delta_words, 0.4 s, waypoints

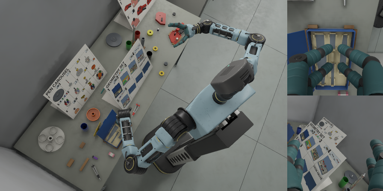R 295 1167 832, -95 8 -30, -31 -41 86, 112, tips 19 -66 131, 19 66 131, -19 66 131, -19 -66 131. L 4 1486 341, 0 100 -1, 87 0 -49, 7, tips 18 12 131, 19 -11 131, -19 -12 131, -19 12 131. Base. Camera 1560, 9 93 34, 100 -9 0

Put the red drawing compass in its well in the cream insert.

R right 0 L right 32 up 46 away 44 tipaway 13 ccw 2 tipright 7 open 51t500526500i500474500m500475500r500525500 B500500500
